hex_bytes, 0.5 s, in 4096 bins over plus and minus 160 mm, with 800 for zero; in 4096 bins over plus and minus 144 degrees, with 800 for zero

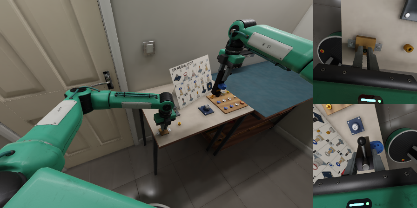R 338 316 546, 0 100 0, 23 0 -97, 32. L 44 583 417, 0 100 0, 94 0 35, 11. Base. Camera 624, 0 68 73, 100 0 0

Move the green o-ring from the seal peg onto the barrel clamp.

800800800800800800CE18047FC71F800800800EAD800800800
